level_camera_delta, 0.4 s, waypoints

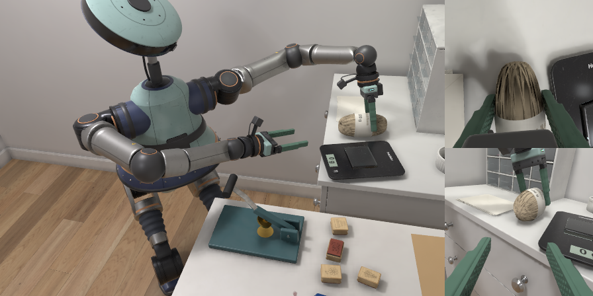R 173 725 1014, 91 17 39, 39 0 -92, 68. L 427 736 1069, 11 94 -31, -11 -30 -95, 55. Camera 816, -6 59 81, 100 10 0

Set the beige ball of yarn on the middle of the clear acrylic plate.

R507501503500500500500 L394502495499456500498
